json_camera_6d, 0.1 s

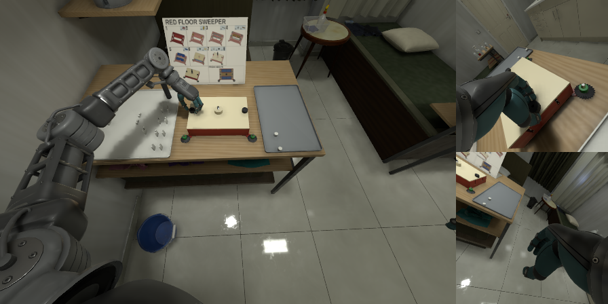R 498 185 318, 0 48 88, 20 -86 47, 36, tips 15 21 124, 24 72 126, 6 72 125, -10 41 66. L -169 -200 708, -1 48 88, -96 -24 11, 32, tips 16 -23 124, 24 -70 125, 6 -71 125, -10 -41 64. Base. Head 29 61. Camera 1444, 0 -48 -88
{"right": {"position": [0.498, 0.185, 0.318], "rotation": [-0.979, -0.179, 0.093, 0.202, -0.861, 0.467], "gripper": 0.036, "thumb": [0.015, 0.021, 0.124], "index": [0.024, 0.072, 0.126], "middle": [0.006, 0.072, 0.125], "ring": [-0.010, 0.041, 0.066]}, "left": {"position": [-0.169, -0.200, 0.708], "rotation": [-0.265, 0.847, -0.462, -0.964, -0.240, 0.114], "gripper": 0.032, "thumb": [0.016, -0.023, 0.124], "index": [0.024, -0.070, 0.125], "middle": [0.006, -0.071, 0.125], "ring": [-0.010, -0.041, 0.064]}, "base": [0.000, 0.000, 0.000], "head": [0.509, 1.071]}

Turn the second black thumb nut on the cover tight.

{"right": {"position": [0.499, 0.185, 0.318], "rotation": [-0.979, -0.179, 0.094, 0.202, -0.861, 0.467], "gripper": 0.036, "thumb": [0.015, 0.021, 0.124], "index": [0.024, 0.072, 0.126], "middle": [0.006, 0.073, 0.125], "ring": [-0.010, 0.040, 0.065]}, "left": {"position": [-0.168, -0.200, 0.707], "rotation": [0.210, 0.858, -0.468, -0.978, 0.181, -0.106], "gripper": 0.032, "thumb": [0.015, -0.024, 0.124], "index": [0.023, -0.071, 0.125], "middle": [0.006, -0.071, 0.125], "ring": [-0.010, -0.041, 0.065]}, "base": [0.000, 0.000, 0.000], "head": [0.509, 1.071]}
